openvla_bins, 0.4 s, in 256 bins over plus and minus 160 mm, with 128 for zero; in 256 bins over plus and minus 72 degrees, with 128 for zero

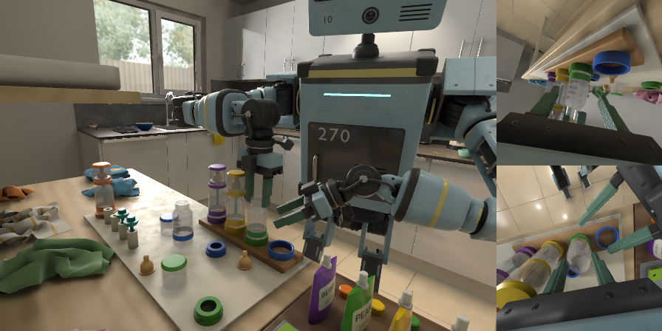R 23 84 648, -3 97 24, 70 19 -69, 45. L 81 125 646, -86 42 28, -20 23 -95, 72. Base. Camera 380, 3 -97 -25

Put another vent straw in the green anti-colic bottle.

128 121 126 128 128 128 114 128 128 128 128 128 128 167 128 128 128
